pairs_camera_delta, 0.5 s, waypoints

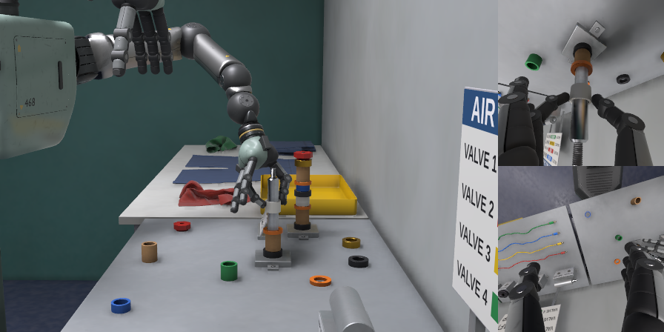R -175 -160 939, 0 98 18, 21 -17 96, 126, tips 0 -75 145, 23 74 147, 0 74 147, -23 74 147. L 50 73 1313, 27 90 -35, 88 -9 46, 33, tips 0 26 145, 23 -84 143, 0 -25 147, -23 -82 144. Base. Camera 445, 0 -98 -18

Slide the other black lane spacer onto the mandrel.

R: position x=-1 y=-1 z=+0 rotation rx=+0.0 ry=+0.0 rz=-0.1 | L: position x=+8 y=-95 z=-24 rotation rx=+0.1 ry=+0.0 rz=+0.1 grip=+30 thumb thumb_x=+0 thumb_y=+16 thumb_z=+0 index index_x=+0 index_y=-12 index_z=-8 middle middle_x=+0 middle_y=-15 middle_z=+0 ring ring_x=+0 ring_y=-18 ring_z=-12 | base forward=+0 left=+0 turn_left=+0.0
